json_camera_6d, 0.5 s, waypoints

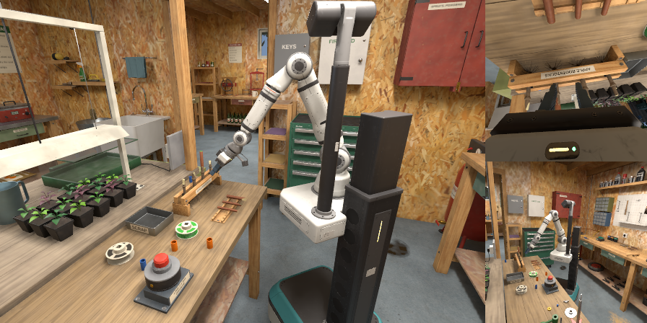R -135 48 1211, -60 69 41, -33 25 -91, 36. Base. Camera 1401, -1 -94 -35
{"arm": {"position": [-0.135, 0.048, 1.211], "rotation": [0.728, 0.681, -0.079, -0.334, 0.250, -0.909], "gripper": 0.036}, "base": [0.000, 0.000, 0.000]}

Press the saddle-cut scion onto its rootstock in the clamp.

{"arm": {"position": [-0.101, 0.110, 1.187], "rotation": [0.929, 0.161, -0.333, -0.365, 0.260, -0.894], "gripper": 0.036}, "base": [0.000, 0.000, 0.000]}
